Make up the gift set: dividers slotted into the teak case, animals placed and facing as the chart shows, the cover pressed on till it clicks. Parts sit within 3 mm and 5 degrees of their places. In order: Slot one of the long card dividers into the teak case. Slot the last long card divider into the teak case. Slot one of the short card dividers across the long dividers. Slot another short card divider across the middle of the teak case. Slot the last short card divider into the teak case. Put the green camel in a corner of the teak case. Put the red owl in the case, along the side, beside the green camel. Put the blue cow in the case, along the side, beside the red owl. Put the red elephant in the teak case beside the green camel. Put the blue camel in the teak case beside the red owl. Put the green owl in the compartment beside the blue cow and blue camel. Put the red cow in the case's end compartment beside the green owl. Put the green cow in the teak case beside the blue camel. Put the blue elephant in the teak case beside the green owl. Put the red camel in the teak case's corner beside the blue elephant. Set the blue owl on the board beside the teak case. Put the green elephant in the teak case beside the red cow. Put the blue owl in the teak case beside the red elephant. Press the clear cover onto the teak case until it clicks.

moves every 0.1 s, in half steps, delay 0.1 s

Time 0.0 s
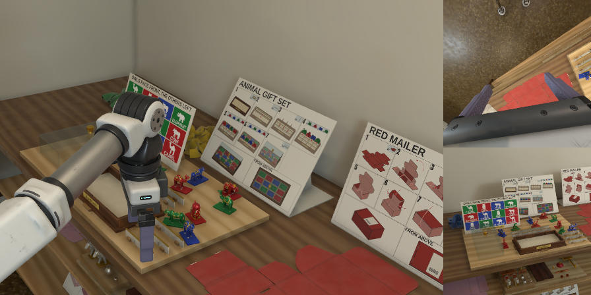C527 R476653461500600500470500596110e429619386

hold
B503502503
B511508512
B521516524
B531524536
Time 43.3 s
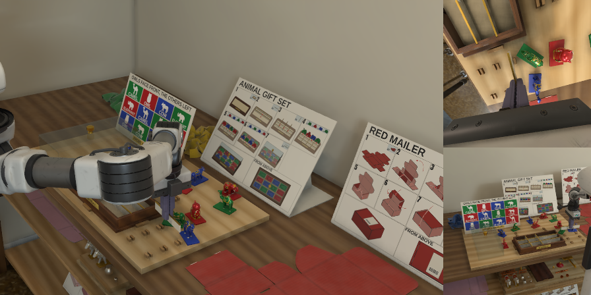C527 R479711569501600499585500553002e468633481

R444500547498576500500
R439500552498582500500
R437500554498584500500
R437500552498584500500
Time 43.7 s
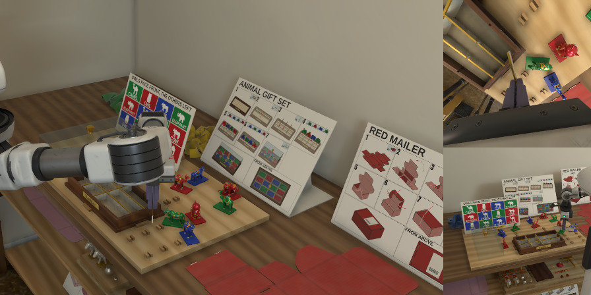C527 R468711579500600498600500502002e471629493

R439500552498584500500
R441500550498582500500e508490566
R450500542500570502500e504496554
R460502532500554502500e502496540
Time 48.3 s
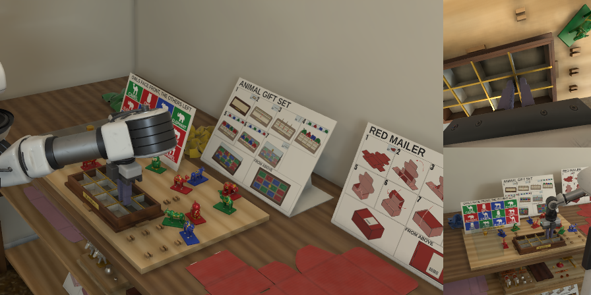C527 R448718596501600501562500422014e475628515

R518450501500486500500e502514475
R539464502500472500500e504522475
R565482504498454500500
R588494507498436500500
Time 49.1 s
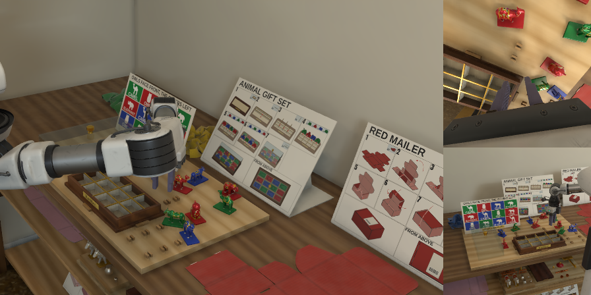C527 R477708598500600500599500483032e476635508

R615500509502414498500
R615500509500414498500
R613502511500416498500
R607502510500420498500
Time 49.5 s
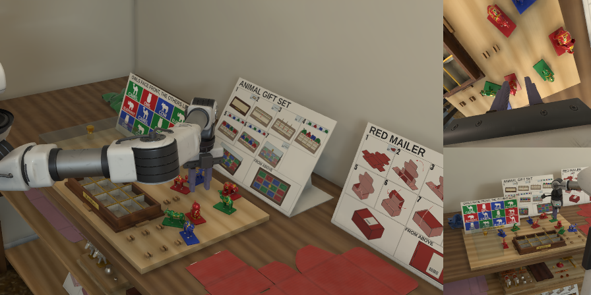C527 R502708600499600500589501546032e477641512

R586504507500434498500
R566508506500450498500
R539512504500470498500
R517514504500486498500
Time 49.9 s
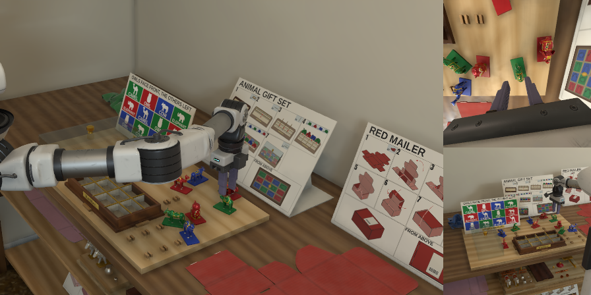C527 R519709601499600500561501579032e478645520

R504508501
hold
R500500500
hold
hold
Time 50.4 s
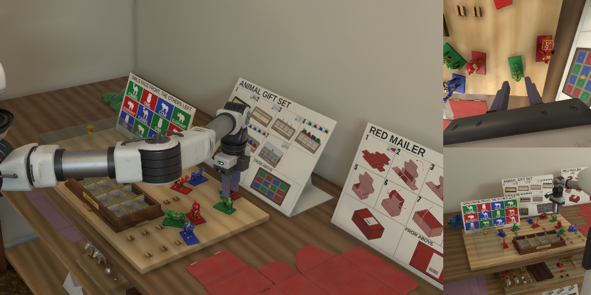C527 R520711601500600500558500581032e478646521

R498508502500506500500
R497516505500510500500
R495528505500510500500
R496536503500506500500
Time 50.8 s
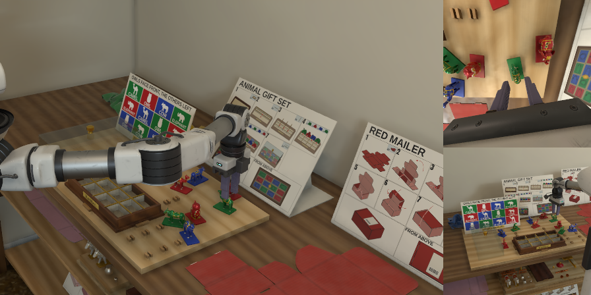C527 R520713602500600500562500579032e478647521

R498532500
R500520500
hold
hold
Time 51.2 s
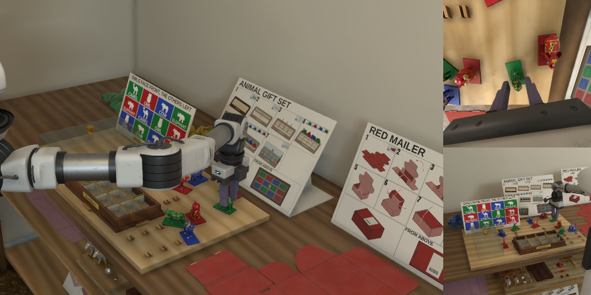C527 R519719602500600500563500578032e479650522

R500500500500500500468
hold
hold
hold
hold
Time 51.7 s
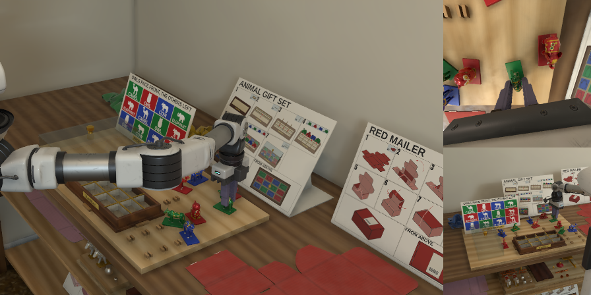C527 R519719602500600500563500578017e479650522

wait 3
R500490500
R500478500
R500456500
R500440500
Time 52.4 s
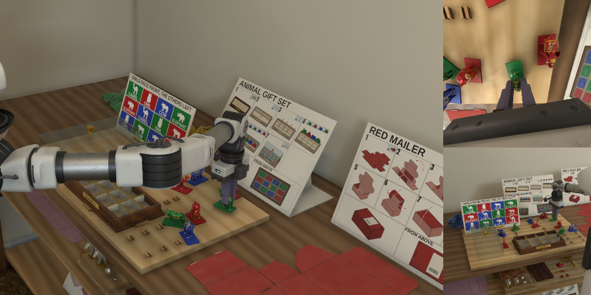C527 R519717602500600500563500578016e479649521

R492438503500502500500
R481446507
R458464515500502500500
R431482525500504502500
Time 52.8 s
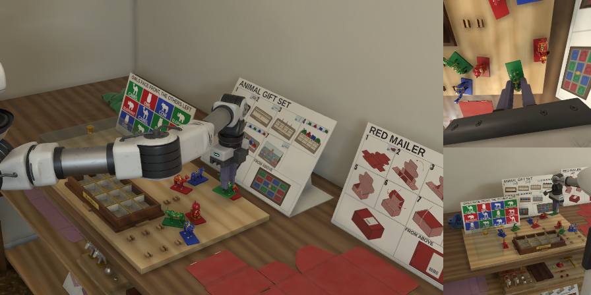C527 R518706603500600500564500577016e478643521

R404494535500506502500
R387498542500508500500
R379498543500510500500
R379498543500508502500
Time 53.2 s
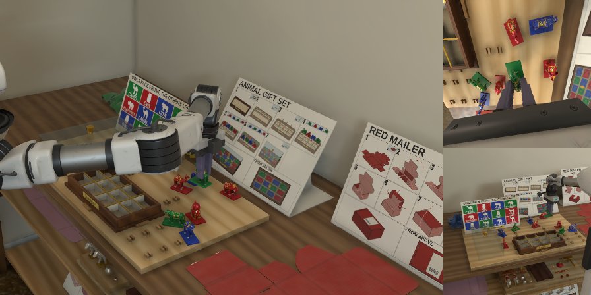C527 R498702610500600500567500574016e478639521

R379500543500508502500
R377500545500508502500
R377500545500508500500
R379500543500508500500
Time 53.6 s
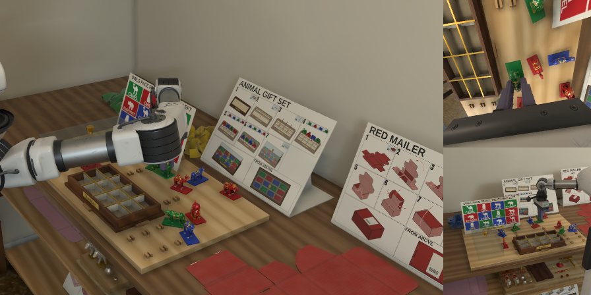C527 R471702619500600500572500570016e477637529

R381500543500510502500
R383500542500508502500
R396504536500506500500
R417512529500506500500
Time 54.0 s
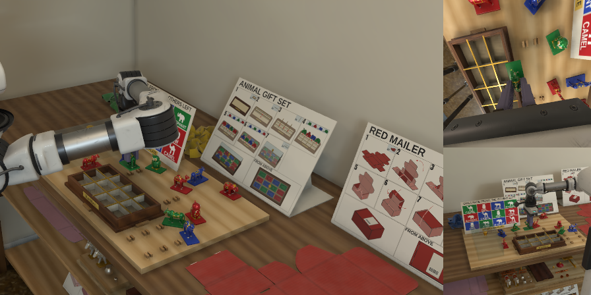C527 R445702629500600500576500565016e474635543

R446522518
R471530510
R488526504
R496518501
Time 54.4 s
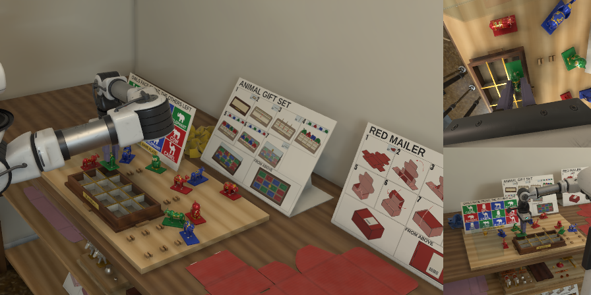C527 R432707633500600500578500563016e471636552

R500508500
R500502500500502500500
hold
hold
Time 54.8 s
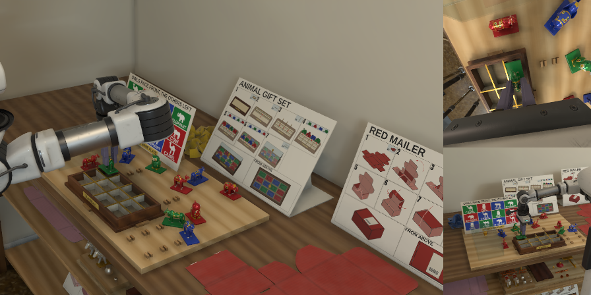C527 R432709633500600500578500562016e471637552

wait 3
R500502500
R498506500
R498508498
R500510498
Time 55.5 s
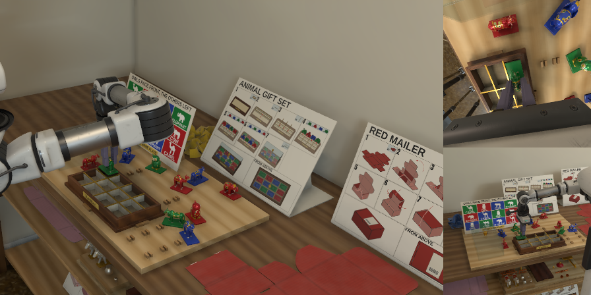C527 R432710633500600500578500562016e471638552

R500516500
R500520500
R500520500
R500518500
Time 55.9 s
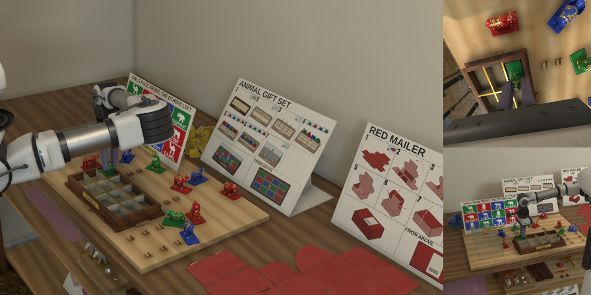C527 R432713633500600500578500562016e471639553

R500514500
R500510500
R500506500
hold
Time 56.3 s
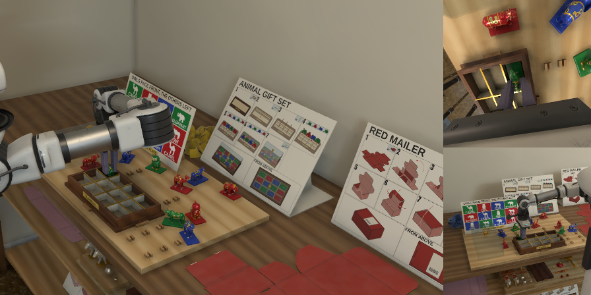C527 R432716633500600500578500562016e471641553

hold
hold
R500500500500500500510
R500500500500500500507
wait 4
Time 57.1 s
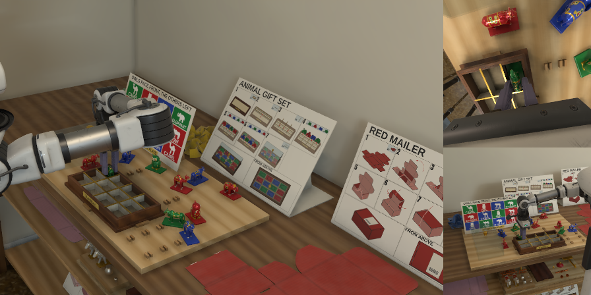C527 R432717633500600500578500562024e471641553

hold
hold
R500490500
R500478500500500500516
R504464497
